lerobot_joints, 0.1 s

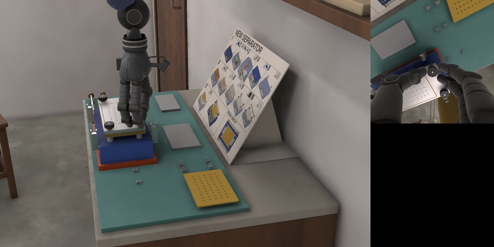R joints 134 24 -124 116 -61 31 -66, 662 -77 134, -1 -1 -100, -45 -89 1, 24, tips 0 -24 176, 15 22 178, -15 23 178. Torso joints 525. Base. Camera 577 -1286 650, 15 90 -41, 98 -18 -2
{"j1.pos": 134.5, "j2.pos": 24.0, "j3.pos": -123.9, "j4.pos": 115.9, "j5.pos": -61.0, "j6.pos": 30.8, "j7.pos": -65.6, "grip.pos": 16, "thumb_x.pos": 0.0, "thumb_y.pos": -24.3, "thumb_z.pos": 176.4, "index_x.pos": 15.2, "index_y.pos": 22.4, "index_z.pos": 177.8, "middle_x.pos": -15.2, "middle_y.pos": 22.8, "middle_z.pos": 178.1, "t1.pos": 525.3, "forward.pos": 0.0, "left.pos": 0.0, "turn_left.pos": 0.0}

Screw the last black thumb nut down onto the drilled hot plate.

{"j1.pos": 136.0, "j2.pos": 23.3, "j3.pos": -126.0, "j4.pos": 116.2, "j5.pos": -58.5, "j6.pos": 31.5, "j7.pos": -89.9, "grip.pos": 16, "thumb_x.pos": 0.0, "thumb_y.pos": -24.3, "thumb_z.pos": 176.4, "index_x.pos": 15.2, "index_y.pos": 22.6, "index_z.pos": 177.7, "middle_x.pos": -15.2, "middle_y.pos": 22.8, "middle_z.pos": 178.0, "t1.pos": 525.1, "forward.pos": 0.0, "left.pos": 0.0, "turn_left.pos": 0.0}
